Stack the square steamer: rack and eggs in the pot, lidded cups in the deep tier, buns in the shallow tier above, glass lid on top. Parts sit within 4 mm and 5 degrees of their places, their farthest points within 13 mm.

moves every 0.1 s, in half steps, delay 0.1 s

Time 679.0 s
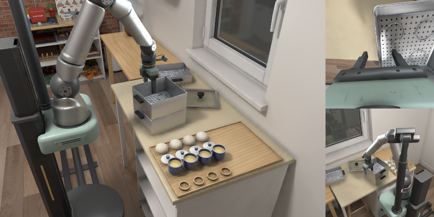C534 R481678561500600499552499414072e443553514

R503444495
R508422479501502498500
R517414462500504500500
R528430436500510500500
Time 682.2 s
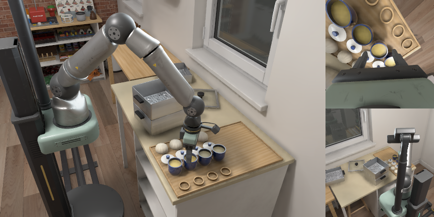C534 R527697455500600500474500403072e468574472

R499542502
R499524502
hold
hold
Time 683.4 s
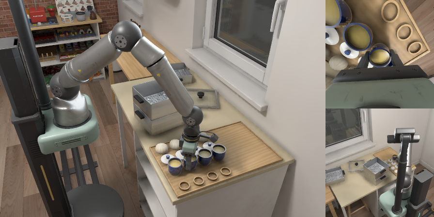C534 R527703455500600500474500403058e469576471

R498432504e467460513
R495412511e458450517
R487404521e450446524
R482408531e449448530
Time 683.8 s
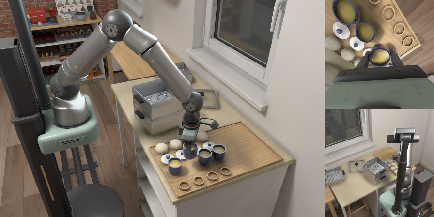C534 R525685458501600500474500404058e460566475

R478416545e447450534
R471422557e445452538
R465436565e445456538
R462446572e445462538
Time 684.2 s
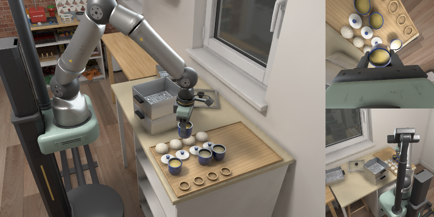C534 R519668470501600500474500403058e448555483

R458458580e448468537
R458466584
R457472586
R454476587
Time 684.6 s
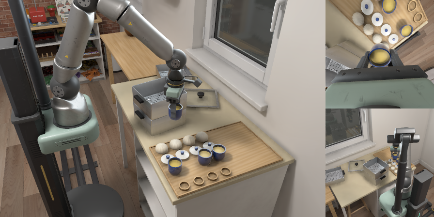C534 R511661485500600500474500403058e439549489

R455478585
R455478585
R454480587
R454482587
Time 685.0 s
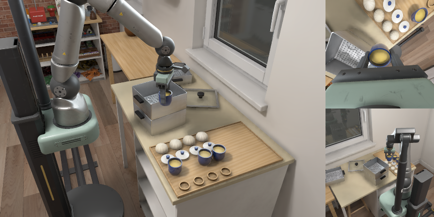C534 R499656507501600500474500403058e426544497

R459492582
R463502573
R471516553
R483524530
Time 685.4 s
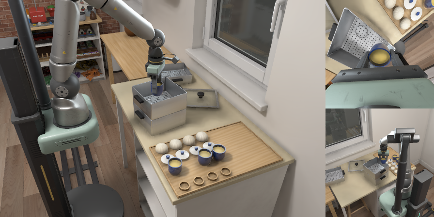C534 R491656523500600500474500403058e422543500

R494518513
hold
hold
hold
R500522500
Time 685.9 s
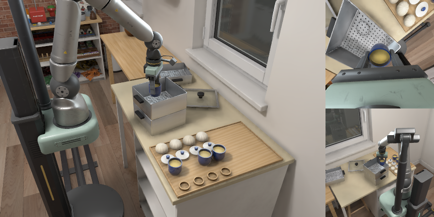C534 R490659524500600500474500403058e423544500

R500548500
R500566500
R500572500
R500566500
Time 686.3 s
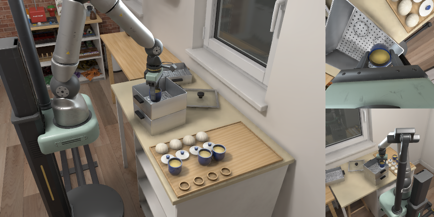C534 R490670524500600500474500403058e433547502

R500554500
R500538500500500500500
R500526500
R498512499
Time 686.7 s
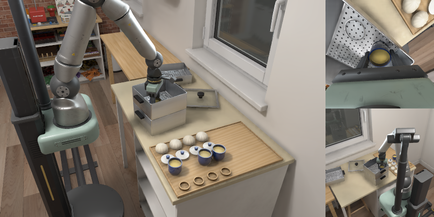C534 R490681524500600500474500403058e440550504

R498502499
hold
hold
R500500500500500500515
hold
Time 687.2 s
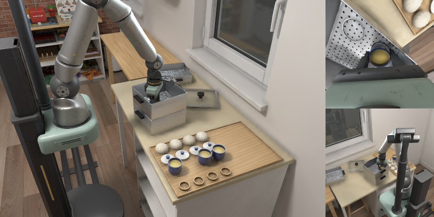C534 R490682524500600500474500403058e441550504

hold
hold
R500486500
R500458500
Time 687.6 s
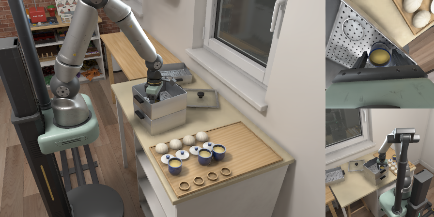C534 R490682524500600500474500403073e440550503

R500430500
R501408498
R505408480
R514424449
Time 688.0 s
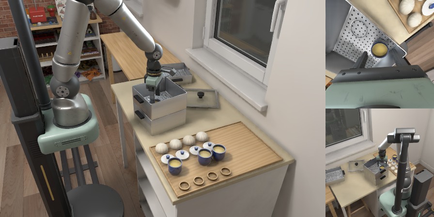C534 R490665524500600500474500403073e426544501

R523450422499502502500
R525478405499504502500
R528500400500506500500
R529512398500506500500
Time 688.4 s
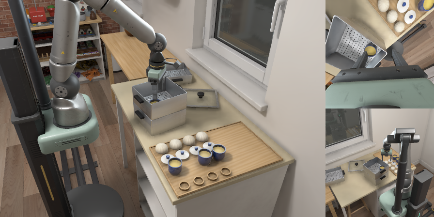C534 R495656506500600500472500404073e423544496

R529518398498504499500
R529522398498504499500
R528524400500504500500e538514463
R528528400500506500500
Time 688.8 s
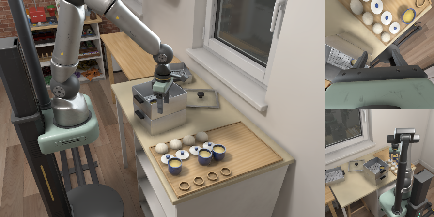C534 R501660483500600500468500405073e432546490

R527534402498506499500
R526542408498504499500
R523552413500504500500
R521566421500504500500
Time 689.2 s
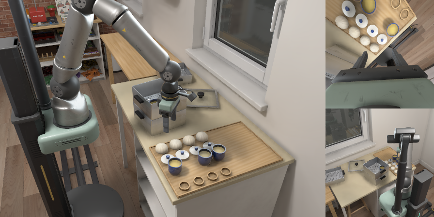C534 R507669462500600500465500406073e443553481

R518576437498504499500
R512582454498504499500
R507576472499504497500
R504562487
